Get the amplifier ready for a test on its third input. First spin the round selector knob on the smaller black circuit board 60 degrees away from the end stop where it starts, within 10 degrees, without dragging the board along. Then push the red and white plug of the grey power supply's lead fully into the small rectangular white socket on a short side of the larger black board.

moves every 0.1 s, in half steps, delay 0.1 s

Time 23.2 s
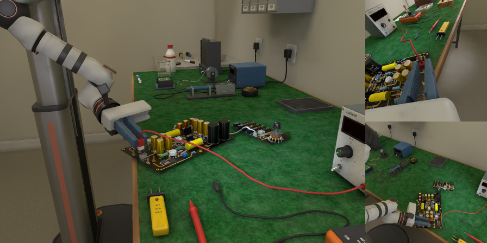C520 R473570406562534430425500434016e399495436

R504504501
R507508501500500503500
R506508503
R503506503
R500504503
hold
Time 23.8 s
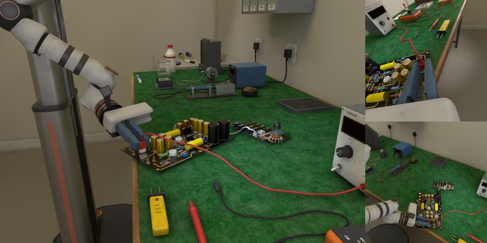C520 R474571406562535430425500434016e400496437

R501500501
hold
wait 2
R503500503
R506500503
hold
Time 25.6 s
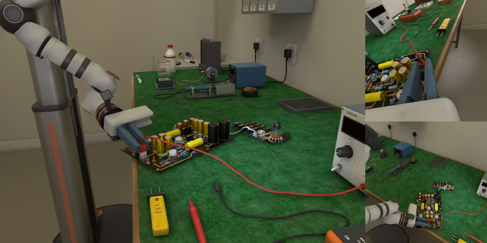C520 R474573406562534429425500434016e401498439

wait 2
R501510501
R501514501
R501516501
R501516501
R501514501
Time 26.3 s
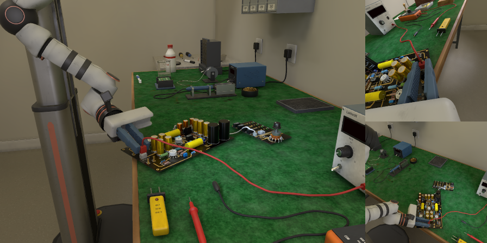C520 R474574406562533429425500434016e402499439

R501514501503500503500
R501516501
hold
hold
R501512501
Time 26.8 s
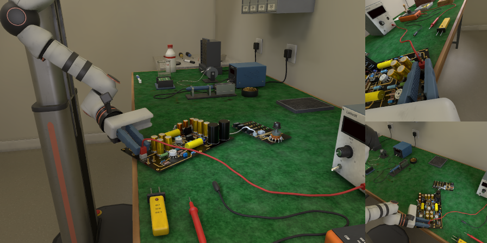C520 R474575406562532429425500434016e403499440

R501508501
R501504501
R501500501503500503510
R501498501501500501508
hold
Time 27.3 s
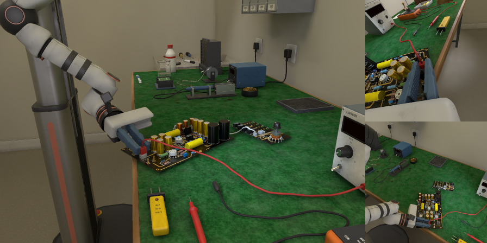C520 R474575406562535429425501434017e402499439

hold
R502500504
R497498506
R492496506
R488494510
R488494513
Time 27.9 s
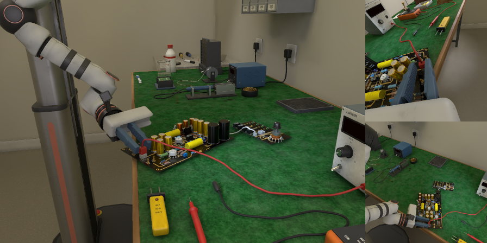C520 R473574406562535430425500434024e401498439

R489492517
R488488519
R484474520
R484456520499500501516
R488444516
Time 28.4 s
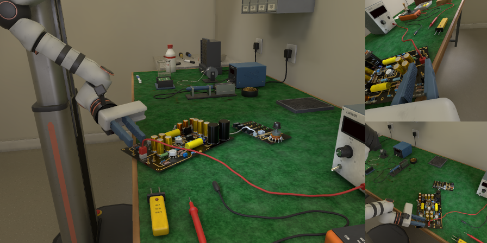C520 R469570410562535430425500434024e396494442

R493440513500500500534
R497452509
R499466504
R500482503
hold
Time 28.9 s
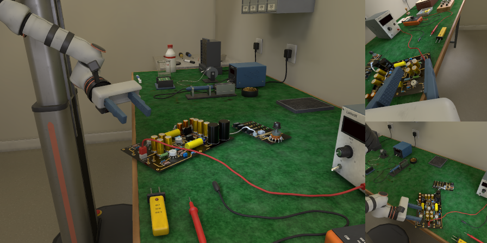C520 R466557413562536430425500434060e389485440

hold
hold
hold
hold
hold
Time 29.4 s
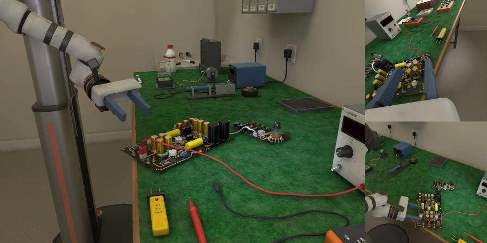C520 R466556413562535430425500434060e389485440

hold
hold
hold
hold
hold
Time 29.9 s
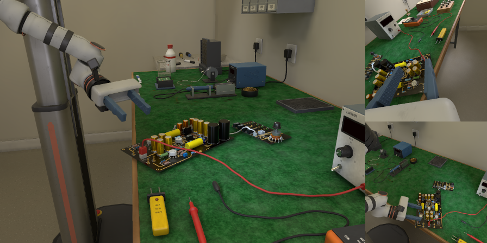C520 R466556413562535430425500434060e389485440

done
